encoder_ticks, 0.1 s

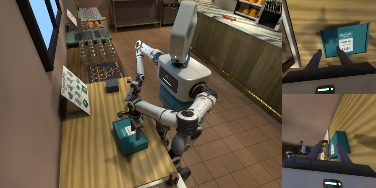R joints 36 91 -96 139 88 31 -130, 358 -175 159, 73 64 -21, -16 -14 -98, 60. L joints 107 31 -110 107 -79 75 -110, 426 112 157, 1 -1 -100, -3 -100 1, 64. Torso joints 368. Base. Camera 681 703 1008, -34 -69 -64, -90 44 0
2463,3081,960,3629,3055,2406,572,60,3269,2400,794,3266,1148,2900,798,64,368,0,0,2048

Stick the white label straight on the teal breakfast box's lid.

2462,3080,960,3628,3054,2407,572,60,3293,2452,779,3249,1168,2919,724,70,368,0,0,2048
